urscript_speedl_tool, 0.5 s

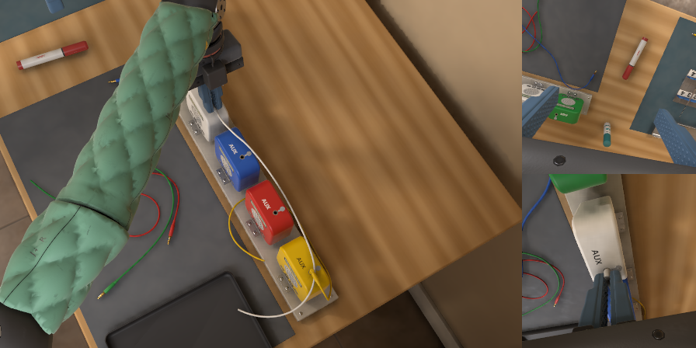R -31 886 481, 11 97 -23, 87 2 49, 6. L -285 704 582, 0 100 0, -56 0 83, 110. Camera 1004, 5 93 37, 100 -6 0

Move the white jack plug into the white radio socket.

speedl(in_tool([-0.002, -0.002, -0.020, 0.00, 0.00, 0.00]), a=5) # right
rq_move(200) # right
speedl(in_tool([0.001, -0.001, -0.001, 0.00, 0.00, 0.00]), a=5) # left
rq_move(0) # left
